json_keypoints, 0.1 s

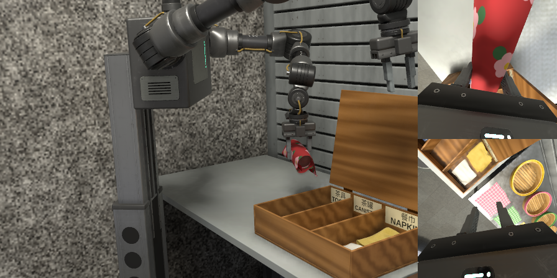R 692 -315 499, 14 4 -99, 95 27 14, 40. L 439 148 207, -1 0 -100, 98 18 0, 57. Base. Camera 471 -1552 639, -20 96 -21, 98 19 -6
{"right": {"points": [676.1, -318.8, 617.6, 663.8, -322.6, 494.6, 721.0, -306.5, 503.0]}, "left": {"points": [439.5, 147.7, 327.1, 476.7, 154.8, 206.9, 401.1, 140.7, 207.3]}, "base": [0.0, 0.0, 0.000]}

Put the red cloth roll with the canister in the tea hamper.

{"right": {"points": [675.9, -318.6, 617.7, 663.6, -322.5, 494.7, 720.8, -306.4, 503.1]}, "left": {"points": [439.5, 147.9, 327.5, 474.2, 154.5, 207.4, 403.5, 141.3, 207.7]}, "base": [0.0, 0.0, -0.003]}
